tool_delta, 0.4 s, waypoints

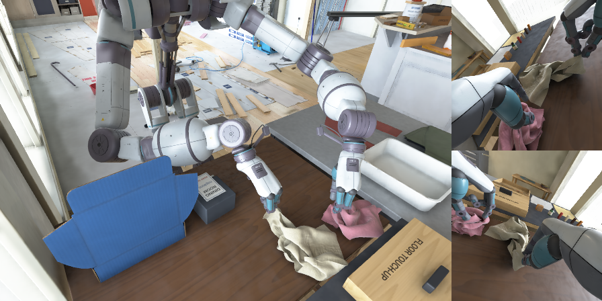R 150 640 549, 20 98 0, 42 -8 -90, 0, tips 20 49 154, 25 66 155, 9 55 84. L 362 645 575, 0 100 0, 14 0 99, 18, tips 21 -31 153, 23 -85 155, 9 -55 93. Base. Camera 736, 2 61 79, 100 -3 0

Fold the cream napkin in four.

R493501499502501491500t502508498i501493498m500500500 L511466517500500503499t500499500i500501500m499500500 B500500500
